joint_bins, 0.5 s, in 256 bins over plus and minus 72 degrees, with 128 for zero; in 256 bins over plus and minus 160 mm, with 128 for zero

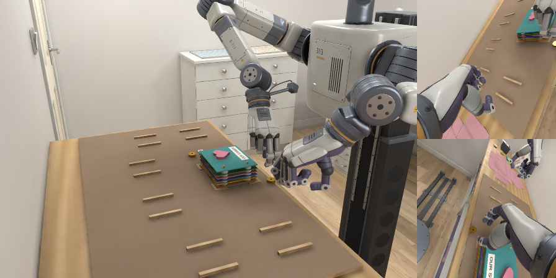R joints 118 13 -125 123 65 -22 52, 362 79 83, 0 0 -100, 23 97 0, 37, tips 15 21 125, 24 73 125, 6 72 125, -10 40 66, -22 39 59. L joints 114 92 -109 123 95 -57 -5, 440 349 147, 0 0 -100, -83 56 0, 20, tips 17 -23 107, 17 -71 108, 6 -44 74, -10 -40 66, -21 -39 59. Torso joints 671. Base. Camera 815 876 518, -31 -87 -39, -94 34 -2

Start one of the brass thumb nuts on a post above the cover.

119 126 129 121 155 133 80 97 128 128 128 128 128 128 128 128 128 128 128 128 128 128 128 128 128 128 128 128 128 128 52 128 128 128 128 128 128 128 128 128 128 128 128 128 128 128 128 128 128 128
